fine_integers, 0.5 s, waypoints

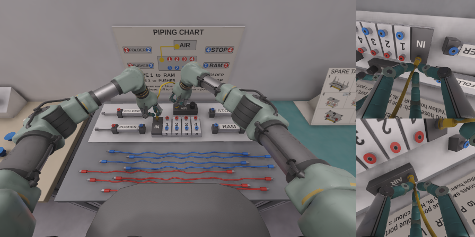R 694 7 109, 29 26 -92, 70 60 39, 11, tips 0 -14 146, 11 6 146, -12 8 146. L 605 114 112, 15 -22 -96, -56 79 -26, 10, tips 0 13 146, 12 -5 146, -11 -7 146. Base. Head 0 50. Camera 106 2 671, 64 0 -77, 0 -100 0
69421,654,10929,12299,26580,5428,1064,0,-1368,14636,1055,601,14583,-1182,776,14638,60519,11441,11229,-9190,28928,-3895,1028,0,1348,14598,1184,-525,14648,-1115,-667,14632,0,0,0,0,8736

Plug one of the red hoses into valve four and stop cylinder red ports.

69256,438,11048,12288,26576,5434,2057,0,-1879,14654,1572,967,14665,-1565,900,14646,60380,11567,11359,-9191,28925,-3875,2053,0,1798,14663,1595,-895,14698,-1638,-896,14676,-6,-3,-2,-7,8732
